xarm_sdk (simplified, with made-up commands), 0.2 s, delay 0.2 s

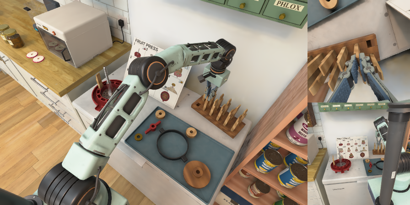R 699 -170 133, 7 -2 -100, 29 96 0, 6. Base. Camera 27 -236 815, 55 32 -77, 51 -86 1
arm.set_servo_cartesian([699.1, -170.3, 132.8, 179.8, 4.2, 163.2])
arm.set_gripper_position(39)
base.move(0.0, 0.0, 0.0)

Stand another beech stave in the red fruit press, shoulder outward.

arm.set_servo_cartesian([698.8, -169.8, 150.9, 179.7, 4.2, 163.2])
arm.set_gripper_position(0)
base.move(-0.1, 0.2, 0.0)
